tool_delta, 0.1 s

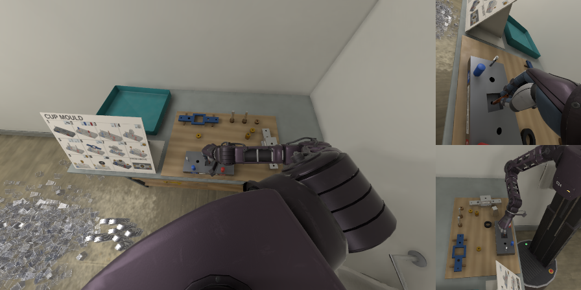R -42 639 265, 0 100 0, -72 0 70, 0, tips 13 33 104, 20 46 106, 5 41 105, -8 34 51, -18 34 46. Base. Head -28 62. Camera 722, 0 88 47, 100 0 0

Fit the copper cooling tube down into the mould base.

R500501500499502500501t501504499i498495498m500500500r500500500l500500500 B500500500
